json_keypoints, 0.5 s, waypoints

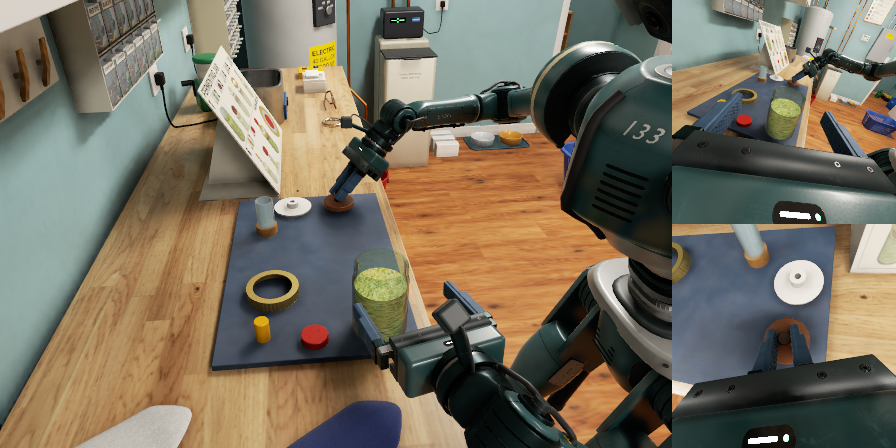R 474 -360 50, 64 23 -73, 34 -94 0, 19. L 413 150 171, 27 -96 -9, -96 -27 1, 110. Base. Camera 510 609 578, -3 -85 -53, -100 5 -2
{"right": {"points": [397.3, -388.5, 137.6, 467.4, -342.1, 49.8, 480.7, -378.6, 49.7]}, "left": {"points": [380.6, 264.7, 182.2, 350.0, 132.2, 171.3, 475.2, 167.1, 170.6]}, "base": [0.0, 0.0, 0.000]}

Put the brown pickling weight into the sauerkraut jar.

{"right": {"points": [383.4, -232.7, 231.2, 440.6, -172.3, 143.1, 459.4, -199.3, 143.0]}, "left": {"points": [380.6, 265.3, 182.4, 350.0, 132.7, 171.5, 475.2, 167.6, 170.8]}, "base": [-0.1, -0.1, 0.000]}
